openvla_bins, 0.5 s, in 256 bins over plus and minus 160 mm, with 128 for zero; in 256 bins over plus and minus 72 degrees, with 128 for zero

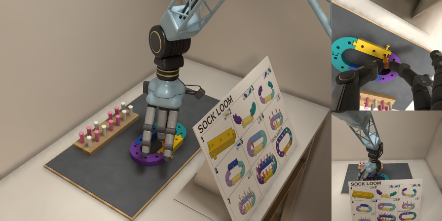R -3 63 1141, -5 87 49, -21 47 -86, 9, tips 0 -18 175, 30 98 175, 0 14 177, -30 95 175. Base. Camera 823, 2 -81 -59

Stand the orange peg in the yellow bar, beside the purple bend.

128 134 132 129 128 128 0 128 128 128 128 128 128 128 128 128 128 128 128 128 128 128
